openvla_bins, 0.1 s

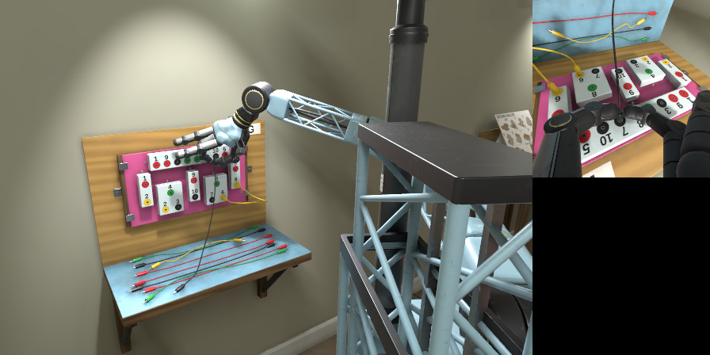R -182 -51 1175, -58 66 48, -77 -25 -59, 6, tips 0 -16 158, 30 122 159, 0 14 160, -30 122 159. Base. Camera 1342, -1 -96 -29

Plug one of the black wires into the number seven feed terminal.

127 128 129 128 128 128 0 128 128 128 128 128 128 128 127 128 128 128 128 128 128 128
